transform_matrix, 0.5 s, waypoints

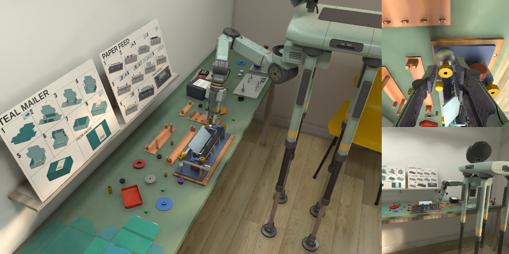R 476 293 871, 2 32 -95, -100 4 0, 31. Base. Camera -6 1540 1826, 34 -72 -61, -90 -43 0
matrix: -0.035 -0.999 0.016 0.476 -0.946 0.039 0.323 0.293 -0.323 -0.004 -0.946 0.871; gripper: 0.031
base: 0.000 0.000 0.000

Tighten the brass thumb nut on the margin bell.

matrix: 0.045 -0.999 0.001 0.475 -0.999 -0.045 0.022 0.300 -0.022 -0.002 -1.000 0.872
